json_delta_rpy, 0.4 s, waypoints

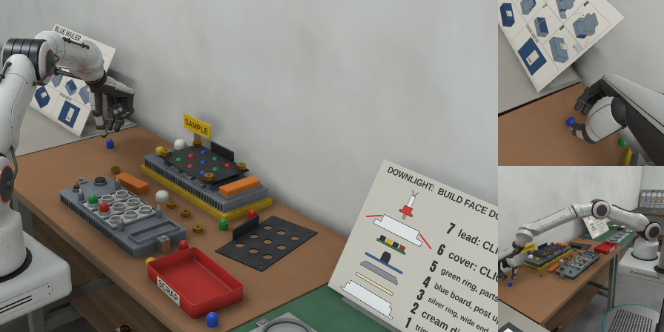R 721 553 66, 0 0 -100, 92 40 0, 31, tips 21 40 177, 34 92 178, 8 92 178, -14 57 94, -30 55 84. Base. Camera -459 -1275 909, 64 65 -41, 72 -69 1

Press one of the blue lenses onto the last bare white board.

{"arm": {"position": {"x": -0.2, "y": -0.3, "z": -31.9}, "thumb": {"thumb_x": -0.2, "thumb_y": -0.1, "thumb_z": 0.0}, "ring": {"ring_x": 0.0, "ring_y": 0.0, "ring_z": 0.2}, "little": {"little_x": 0.2, "little_y": -0.7, "little_z": -0.8}}, "base": {"forward": 0.0, "left": 0.1, "turn_left": 0.0}}
